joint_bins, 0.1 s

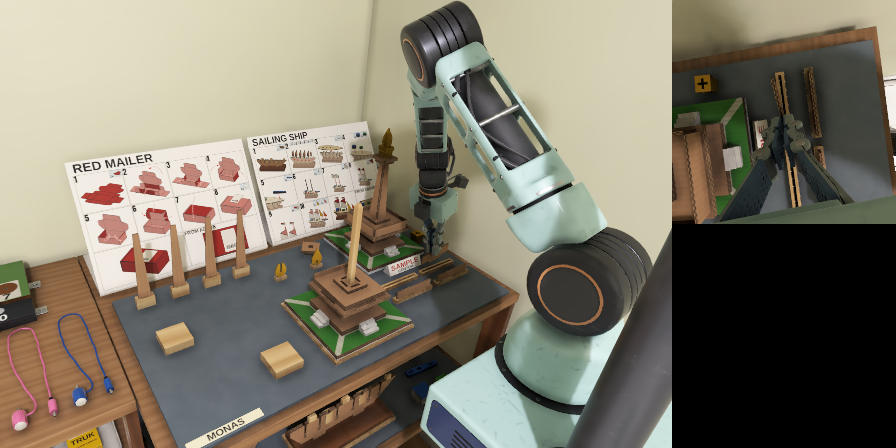R joints -5 49 -39 105 28 27 37, 485 -290 89, 5 -31 -95, -99 -12 -1, 3. Torso joints 423. Base. Camera -141 525 674, 69 -55 -48, -59 -81 8

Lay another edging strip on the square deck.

130 114 137 142 123 117 110 0 128 128 128 128
